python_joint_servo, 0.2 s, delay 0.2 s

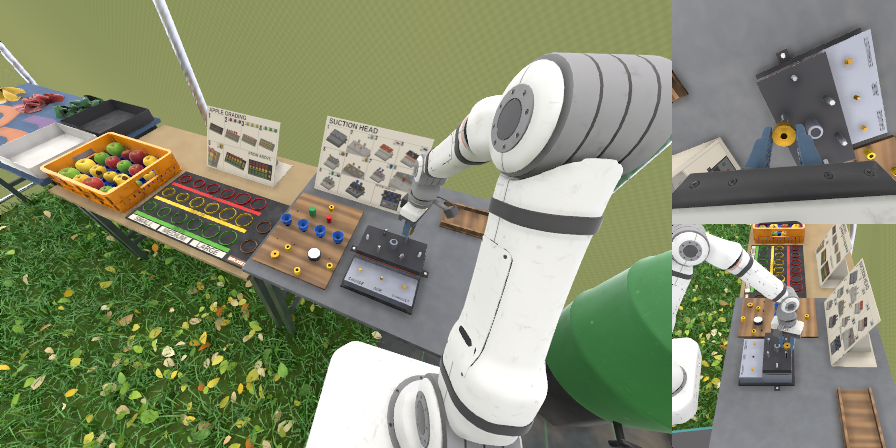R joints -12 24 115 1 40 -54, 518 95 150, 0 1 -100, -91 42 0, 29. Torso joints 530. Base. Camera -3 172 737, 62 19 -76, 29 -96 0
arm.servo_j([-0.202, 0.421, 2.014, 0.012, 0.704, -0.944])
arm.gripper.move(0.029)
torso.move(0.530)
base.move(0.000, 0.000, 0.000)

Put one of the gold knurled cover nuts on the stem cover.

arm.servo_j([-0.118, 0.360, 2.172, 0.001, 0.613, -1.178])
arm.gripper.move(0.000)
